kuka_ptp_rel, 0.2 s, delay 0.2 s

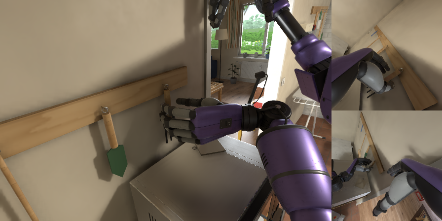R joints 155 41 -94 103 -67 99 -117, 509 -241 504, 0 0 -100, 100 0 0, 168, tips 26 -19 216, 37 182 218, 7 183 219, -22 184 213, -49 181 180. L joints 64 14 -68 119 -16 -88 155, 796 -91 231, 71 -71 -1, -71 -71 0, 56, tips 27 -41 218, 36 -122 219, 7 -124 219, -22 -123 213, -48 -127 191. Torso joints 637. Camera 792 539 501, 5 -91 -42, -100 -2 -9

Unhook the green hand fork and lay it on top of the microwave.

L: PTP_REL {A1 0.05, A2 -0.38, A3 0.04, A4 -0.65, A5 -0.06, A6 0.29, A7 -0.01}
L: GRIP(43.4)
L: SET_thumb({thumb_x 0.1, thumb_y -2.3, thumb_z 0.0})
L: SET_index({index_x 0.0, index_y 3.0, index_z 0.0})
L: SET_middle({middle_x 0.0, middle_y 2.4, middle_z 0.0})
L: SET_ring({ring_x 0.0, ring_y 3.0, ring_z 0.0})
L: SET_little({little_x 0.0, little_y 3.1, little_z 0.0})
